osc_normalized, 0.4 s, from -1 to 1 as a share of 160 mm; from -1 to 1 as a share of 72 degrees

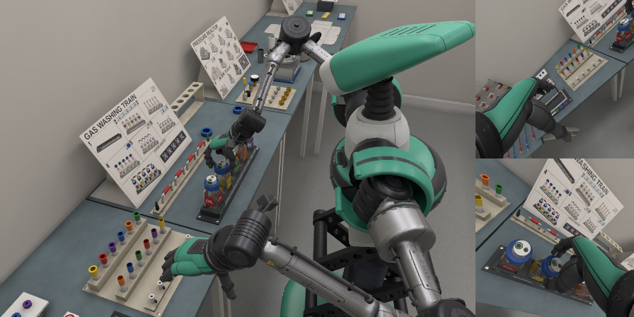R 469 -101 129, -1 0 -100, 96 -29 -1, 55, tips 15 11 124, 24 81 125, 6 82 125, -10 40 66, -21 39 60. L 378 433 299, -1 0 -100, -94 34 1, 96, tips 15 12 123, 21 -106 124, 4 -106 125, -13 -107 122, -28 -104 102. Base. Camera 231 828 908, 15 -77 -62, -98 -18 -2

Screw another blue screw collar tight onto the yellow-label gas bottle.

[-0.006, -0.003, 0.000, 0.004, 0.000, 0.587, -0.15, 0.000, 0.000, 0.000, 0.000, 0.000, 0.000, 0.000, 0.000, 0.000, 0.000, 0.000, 0.000, 0.000, 0.000, 0.000, 0.000, 0.000, 0.000, 0.000, 0.000, 0.000, -1.00, 0.000, 0.000, 0.000, 0.000, 0.000, 0.000, 0.000, 0.000, 0.000, 0.000, 0.000, 0.000, 0.000, 0.000, 0.000, 0.000, 0.000, 0.000]
